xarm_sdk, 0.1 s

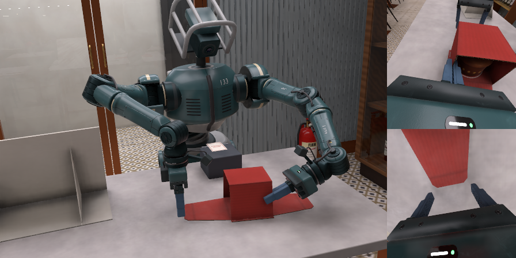R 520 -215 34, -1 1 -100, 99 -15 -1, 90. L 614 12 54, -9 -90 -42, -98 16 -13, 1. Base. Camera 1455 -385 571, -92 22 -32, 25 97 -6
right.set_servo_cartesian([520.2, -214.8, 34.3, -179.6, -0.3, 81.3])
right.set_gripper_position(695)
left.set_servo_cartesian([613.9, 11.6, 54.1, -162.5, -64.1, -115.1])
left.set_gripper_position(7)
base.move(0.0, 0.0, 0.0)

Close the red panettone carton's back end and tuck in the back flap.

right.set_servo_cartesian([518.6, -220.2, 22.3, -179.6, -0.3, 80.8])
right.set_gripper_position(417)
left.set_servo_cartesian([613.8, 11.5, 53.1, -162.5, -64.0, -115.1])
left.set_gripper_position(0)
base.move(-0.1, 0.0, 0.0)
